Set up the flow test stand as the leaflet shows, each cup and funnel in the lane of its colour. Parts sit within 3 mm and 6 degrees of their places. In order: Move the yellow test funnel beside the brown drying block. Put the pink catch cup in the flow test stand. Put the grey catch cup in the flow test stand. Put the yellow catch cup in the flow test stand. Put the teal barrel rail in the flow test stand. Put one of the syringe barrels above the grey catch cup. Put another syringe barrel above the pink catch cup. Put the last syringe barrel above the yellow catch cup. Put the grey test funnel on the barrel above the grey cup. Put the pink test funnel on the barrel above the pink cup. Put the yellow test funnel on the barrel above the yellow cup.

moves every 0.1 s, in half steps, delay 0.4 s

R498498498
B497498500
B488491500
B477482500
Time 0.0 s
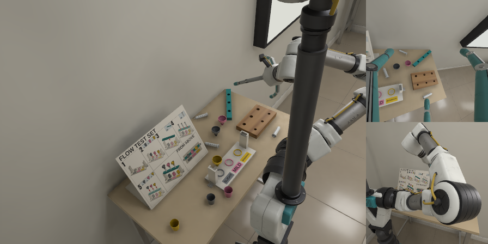C544 R560676490481564575597503522175t500404700i583548700m417548700e658655439

B467473501
B459467501
B453463500
B451462500
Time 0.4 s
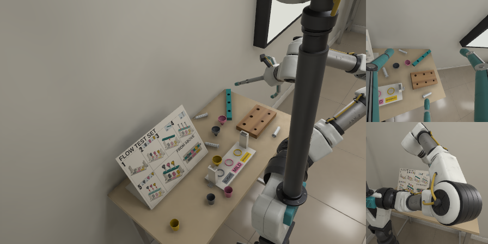C544 R562675489481564575597502522175t500404700i583548700m417548700e660656439

B452464501
B456467501
B463473500
B473480500
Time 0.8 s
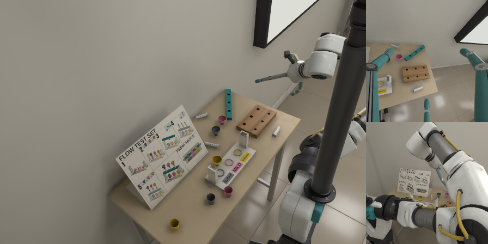C544 R586676491481564574597503522175t500404700i583548700m417548700e681657441

B485489500
hold
hold
hold
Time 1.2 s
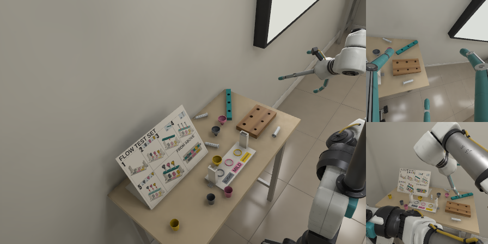C544 R609676493480564574597503523175t500404700i583548700m417548700e704656442

hold
hold
hold
hold
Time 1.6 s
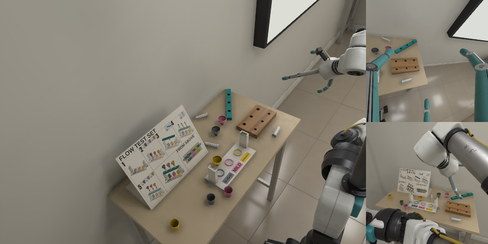C544 R610676492481564575597503523175t500404700i583548700m417548700e708654441

hold
hold
hold
R498498498
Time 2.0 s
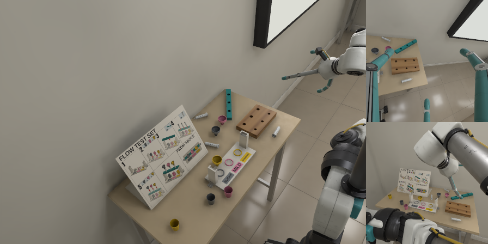C544 R610676492481564574597503523175t500404700i583548700m417548700e708655442

R498500500500500502500
R498502502497500503500
R497508505494500507500
R496512509490498510500
R495518515487498513500e509552549
R492522519484498515500e507560559
R485528521482496518500e503570568
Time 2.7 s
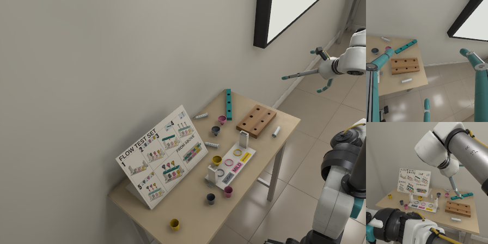C544 R610676493480564574597504523175t500404700i583548700m417548700e709656442

R479534522479496520500e500576574
R470538522477494521500e492584582
R462544522475492521500e482588588
R449546519473490521500e472592596
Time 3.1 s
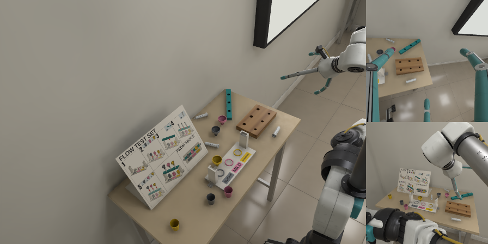C544 R609679495475567570597512523175t500404700i583548700m417548700e710662448

R437548515471488520500e459592599
R424550508469486518500e446592603
R412548501470484516500e431590606
R399546492470480514500e418580600
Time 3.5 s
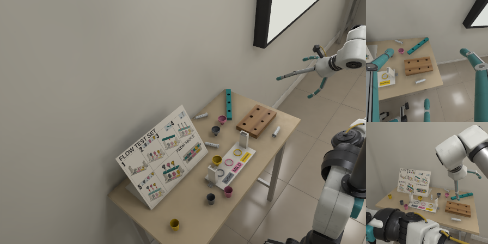C544 R605686498465572560594526524175t500404700i583548700m417548700e708674460

R387542481473478510500e407568596
R380538467474476506500e394554589
R373534453477476503500e384542580
R370528442480474500500
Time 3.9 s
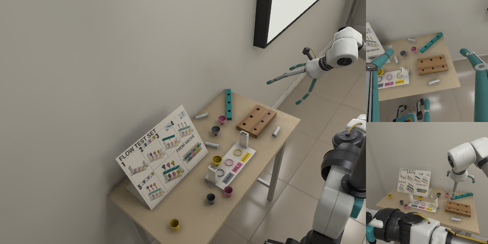C544 R593695499453577543588540525175t500404700i583548700m417548700e700688478

R370524432484474496500
R372520420489474493500
R378520413494474492500e370486539
R383518408498476489500e394452523
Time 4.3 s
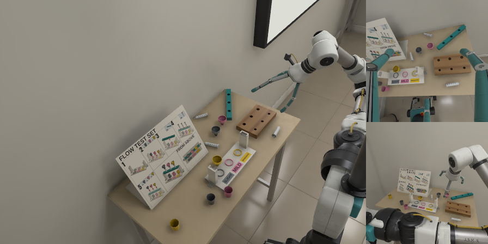C544 R574702495445579525582549529175t500404700i583548700m417548700e680699495

R392518406503478488500e405438513
R399522403507482489500e390446508
R404528409509486488500
R411532412513490489500
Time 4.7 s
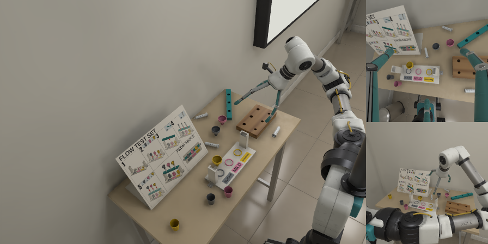C544 R553707482445583510579549537175t500404700i583548700m417548700e652703506

R420534418514494491500e394452489
R431538425518496492500e412448482
R441536434518498494500e427446479
R450536442517500496500e427460478
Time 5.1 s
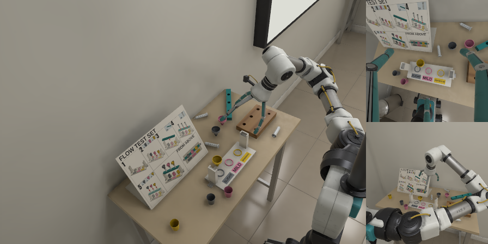C544 R536711467450586506578542547175t500404700i583548700m417548700e632694508

R456534451517500498500e435468477
R465528457515500499500e446472478
R473524465513500499500e459474481
R479516473510500500500
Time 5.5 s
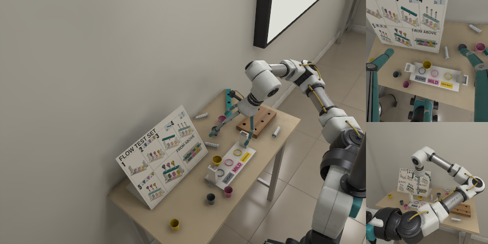C544 R524717456455588513579533552175t500404700i583548700m417548700e614685505

R486512480508500500500
R490506488
hold
R499500496
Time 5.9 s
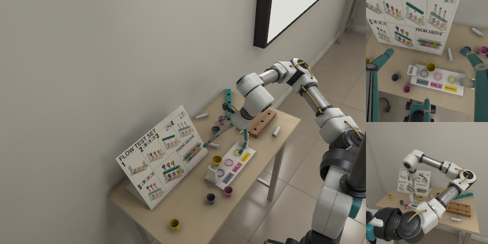C544 R517722449456587521579527555175t500404700i583548700m417548700e603679501

hold
hold
hold
hold
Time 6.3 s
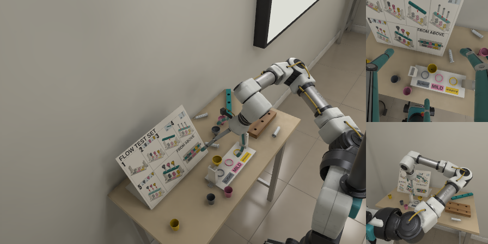C544 R515724447456587524579525556175t500404700i583548700m417548700e599677499

hold
R501496494
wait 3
R501496496
hold
hold
R502506498t500504500i496498500m504498500
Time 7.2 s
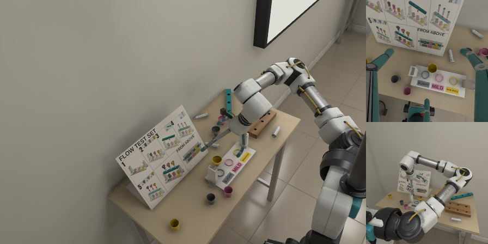C544 R515724447456587524579525556175t500404700i583548700m417548700e599677499

R504516501500498500500t500510500i491495500m509495500
R505530505t500512500i490494500m510494500
R505538507500496500500t500511500i491495500m509495500
R506548510500494500500t500511500i491495500m509495500
R508556510500492500500t500511500i491495500m509495500
R510566512500490500500t500511500i491495500m509495500
